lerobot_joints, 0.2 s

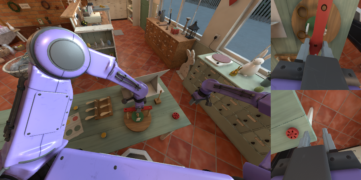R joints 111 50 36 81 -49 -67 22, 548 -399 908, 0 0 -100, 25 -97 0, 36. L joints 137 -8 32 108 -18 -41 -12, 419 29 959, -1 1 -100, -97 -24 0, 34. Torso joints 821. Base. Camera 125 10 1530, 62 8 -78, 13 -99 0
{"right_j1.pos": 111.4, "right_j2.pos": 50.0, "right_j3.pos": 36.3, "right_j4.pos": 80.5, "right_j5.pos": -48.9, "right_j6.pos": -67.5, "right_j7.pos": 21.5, "right_grip.pos": 38, "left_j1.pos": 137.1, "left_j2.pos": -8.0, "left_j3.pos": 32.1, "left_j4.pos": 107.6, "left_j5.pos": -18.3, "left_j6.pos": -40.9, "left_j7.pos": -11.9, "left_grip.pos": 37, "t1.pos": 820.6, "forward.pos": 0.0, "left.pos": 0.0, "turn_left.pos": 0.0}

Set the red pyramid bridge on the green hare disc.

{"right_j1.pos": 111.3, "right_j2.pos": 49.9, "right_j3.pos": 36.4, "right_j4.pos": 80.3, "right_j5.pos": -48.8, "right_j6.pos": -67.5, "right_j7.pos": 21.4, "right_grip.pos": 38, "left_j1.pos": 136.4, "left_j2.pos": -8.4, "left_j3.pos": 31.7, "left_j4.pos": 107.3, "left_j5.pos": -18.7, "left_j6.pos": -40.3, "left_j7.pos": -12.1, "left_grip.pos": 26, "t1.pos": 820.6, "forward.pos": 0.0, "left.pos": 0.0, "turn_left.pos": 0.0}
